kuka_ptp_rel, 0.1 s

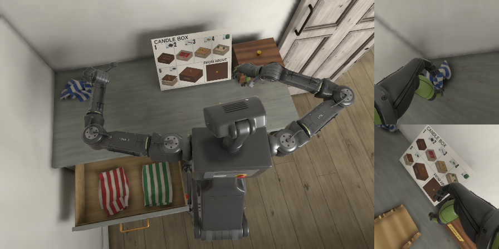R joints 95 59 -83 129 76 -61 43, 414 -114 1011, 2 13 -99, 82 57 9, 40, tips 15 19 124, 24 74 125, 6 74 125, -10 40 66, -21 39 59. L joints 82 82 -85 83 49 -58 60, 501 639 939, 12 13 -98, -67 -72 -18, 41, tips 15 -19 124, 24 -75 125, 6 -76 125, -10 -40 66, -21 -39 59. Torso joints 379. Base. Camera -220 157 2052, 37 0 -93, -4 -100 -2

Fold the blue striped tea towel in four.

R: GRIP(39.8)
L: PTP_REL {A1 -0.45, A2 0.07, A3 0.09, A4 -2.81, A5 2.77, A6 1.54, A7 -3.78}
L: GRIP(42.1)
L: SET_thumb({thumb_x 0.1, thumb_y 0.0, thumb_z -0.9})
